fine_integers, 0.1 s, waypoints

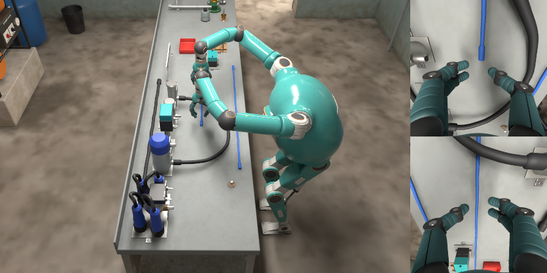R 526 -241 1013, 0 -3 -100, 100 9 0, 34, tips 0 -26 145, 12 25 146, -12 25 146. L 527 4 985, 4 3 -100, -100 2 -4, 34, tips 0 26 145, 12 -25 146, -12 -25 147. Base. Camera 491 1557 2357, 0 -71 -70, -100 0 0
52634,-24113,101298,21098,22978,-323,3409,0,-2625,14531,1151,2495,14642,-1152,2493,14645,52653,384,98482,-21608,22116,-19,3409,0,2587,14548,1151,-2521,14629,-1152,-2542,14658,0,0,0

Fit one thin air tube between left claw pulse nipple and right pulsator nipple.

52076,-24830,100486,22086,22178,-142,3427,0,-2658,14497,1152,2428,14663,-1151,2426,14666,52140,-1883,97690,-22394,21388,-203,3446,0,2618,14555,1151,-2511,14621,-1151,-2534,14664,0,-10,0
